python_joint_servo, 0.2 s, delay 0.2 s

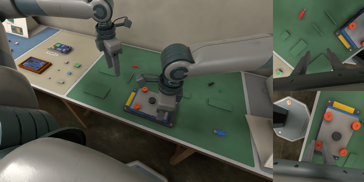R joints 100 4 -98 123 94 -79 11, 377 73 55, 0 0 -100, 96 28 0, 25. L joints 116 66 -112 128 99 -85 -147, 459 348 104, 0 0 -100, -45 -89 0, 60. Torso joints 578. Base. Camera 121 40 513, 54 30 -79, 48 -88 0
right.servo_j([1.739, 0.078, -1.709, 2.139, 1.643, -1.372, 0.186])
right.gripper.move(0.025)
left.servo_j([2.028, 1.153, -1.961, 2.234, 1.728, -1.484, -2.571])
left.gripper.move(0.060)
torso.move(0.578)
base.move(0.000, 0.000, 0.000)

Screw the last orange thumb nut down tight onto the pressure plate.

right.servo_j([1.772, 0.079, -1.738, 2.148, 1.652, -1.333, 1.247])
right.gripper.move(0.018)
left.servo_j([2.029, 1.152, -1.961, 2.236, 1.729, -1.485, -2.569])
